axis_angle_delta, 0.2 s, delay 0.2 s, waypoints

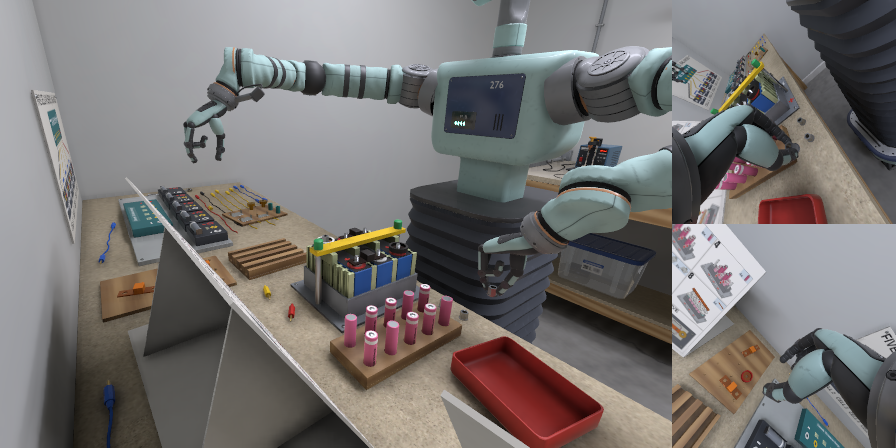R 636 -256 266, -1 0 -100, 100 5 -1, 23, tips 13 15 104, 13 64 105, 5 37 63. L 315 234 91, -1 0 -100, -18 98 0, 1, tips 13 -31 103, 13 -51 105, 5 -37 53. Base. Camera 822 482 378, -54 -77 -34, -82 57 2

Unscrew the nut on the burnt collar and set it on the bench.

right position: 2.5 -0.6 -2.0; rotation: -0.02 -0.10 -1.00 7.9; gripper: 2.3; thumb: 0.0 0.0 0.0; index: 0.0 0.0 0.0; middle: 0.0 -0.1 -0.1
left position: -0.1 0.1 -4.8; rotation: 0.20 -0.19 0.96 1.6; gripper: 0.0; thumb: 0.2 -1.3 -0.5; index: 0.2 1.3 -0.5; middle: 0.0 0.0 0.0
base: 0.0 0.0 0.0
